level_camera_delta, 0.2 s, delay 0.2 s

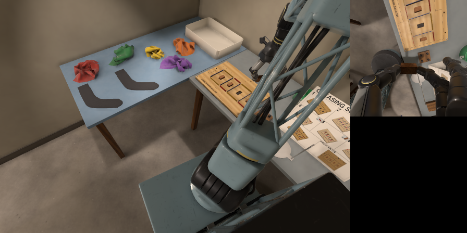R 425 586 632, 0 100 0, 96 0 27, 37, tips 0 -31 175, 30 94 176, 0 29 178, -30 95 176. Base. Head -25 56. Camera 922, 0 83 55, 100 0 0

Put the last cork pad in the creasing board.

R500500500500500500486t500524492i500500500m500463484r500500500 B569497441
